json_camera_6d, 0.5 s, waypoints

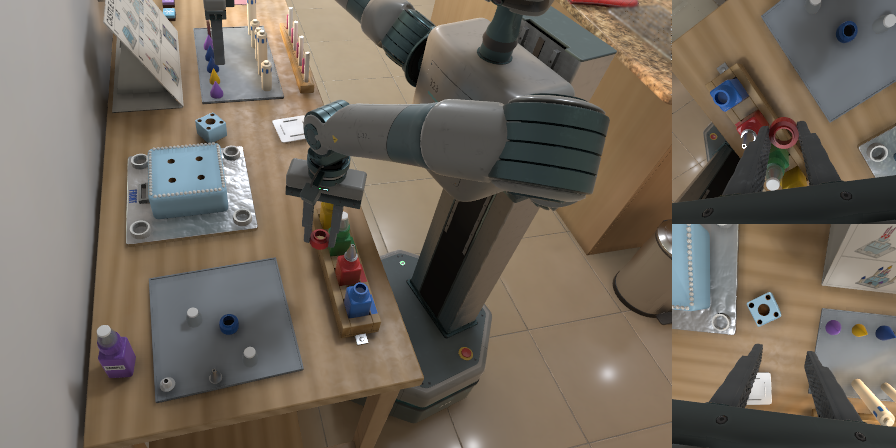R -292 -429 1262, -9 65 75, -20 -75 63, 56. L -30 24 958, -9 65 75, -98 -20 5, 36. Base. Camera 1767, 9 -65 -75
{"right": {"position": [-0.292, -0.429, 1.262], "rotation": [-0.976, 0.091, -0.197, -0.197, -0.754, 0.627], "gripper": 0.056}, "left": {"position": [-0.030, 0.024, 0.958], "rotation": [-0.179, 0.731, -0.658, -0.979, -0.196, 0.049], "gripper": 0.036}, "base": [0.000, 0.000, 0.000]}

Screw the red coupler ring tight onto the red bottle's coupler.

{"right": {"position": [-0.292, -0.429, 1.262], "rotation": [-0.976, 0.091, -0.198, -0.197, -0.754, 0.626], "gripper": 0.056}, "left": {"position": [0.036, 0.020, 0.969], "rotation": [0.041, 0.758, -0.651, -0.996, -0.023, -0.089], "gripper": 0.000}, "base": [0.000, 0.000, 0.000]}
